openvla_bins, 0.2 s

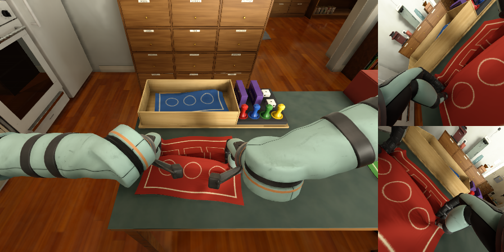R 104 98 438, 0 65 76, 0 -76 65, 0, tips 11 37 102, 17 45 104, 3 52 105. L -83 84 451, 0 65 76, 0 76 -65, 0, tips 12 -37 102, 15 -49 104, 3 -50 104. Base. Head 0 28. Camera 403, 0 -67 -74

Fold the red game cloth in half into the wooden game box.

128 128 128 128 128 128 0 128 128 128 128 128 128 128 128 128 128 128 128 128 128 128 0 128 127 127 128 128 128 128 128 128 128 128 128 128 128
